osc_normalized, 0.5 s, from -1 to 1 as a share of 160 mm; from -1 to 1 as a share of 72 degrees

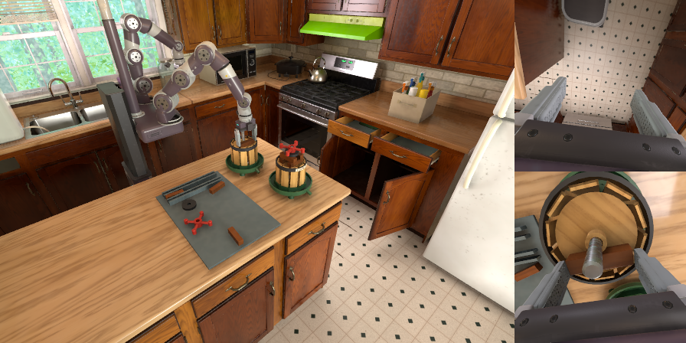R 355 -456 1094, 0 1 -100, 100 -2 0, 94. L 320 186 1272, 0 -1 -100, 1 100 -1, 94. Base. Camera -373 -1528 1777, 49 66 -57, 79 -61 -3

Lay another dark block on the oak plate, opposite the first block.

[-0.058, 0.014, 0.370, 0.000, 0.000, 0.000, -1.00, -0.001, 0.002, 0.000, 0.000, 0.000, 0.000, -1.00, 0.000, 0.000, 0.000]
